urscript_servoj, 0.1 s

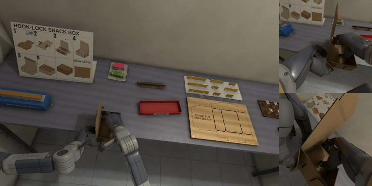R joints 36 50 -54 93 45 -62 0, 607 -106 27, 30 17 -94, 80 49 35, 49, tips 15 15 124, 24 79 126, 6 79 126, -10 40 66, -22 39 59. L joints 15 73 -81 102 30 -85 123, 524 -59 39, 25 -56 -79, -87 -48 7, 51, tips 14 -14 124, 24 -81 126, 6 -80 125, -10 -41 66, -21 -39 60. Torso joints 404. Base. Camera 236 -171 884, 57 -8 -82, 8 -99 15
servoj([0.6316, 0.8800, -0.9408, 1.6287, 0.7871, -1.0830, -0.0041]) # right
rq_move(124) # right
set_thumb([0.015, 0.015, 0.124]) # right
set_index([0.024, 0.079, 0.126]) # right
set_middle([0.006, 0.079, 0.126]) # right
set_ring([-0.010, 0.040, 0.066]) # right
set_little([-0.022, 0.039, 0.059]) # right
servoj([0.2694, 1.2709, -1.4054, 1.7756, 0.5228, -1.4782, 2.1531]) # left
rq_move(120) # left
set_thumb([0.014, -0.014, 0.124]) # left
set_index([0.024, -0.081, 0.126]) # left
set_middle([0.006, -0.080, 0.125]) # left
set_ring([-0.010, -0.041, 0.066]) # left
set_little([-0.021, -0.039, 0.060]) # left
set_torso([0.404])
set_base([0.000, 0.000, 0.0000])

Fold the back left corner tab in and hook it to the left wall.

servoj([0.6371, 0.8581, -0.9499, 1.6222, 0.7818, -1.0656, -0.0171]) # right
rq_move(91) # right
set_thumb([0.016, 0.002, 0.124]) # right
set_index([0.024, 0.080, 0.126]) # right
set_middle([0.006, 0.079, 0.125]) # right
set_little([-0.021, 0.039, 0.059]) # right
servoj([0.2293, 1.2702, -1.4049, 1.7495, 0.4981, -1.5267, 2.2089]) # left
rq_move(122) # left
set_thumb([0.016, -0.015, 0.124]) # left
set_index([0.025, -0.080, 0.126]) # left
set_base([0.000, 0.000, -0.0001])
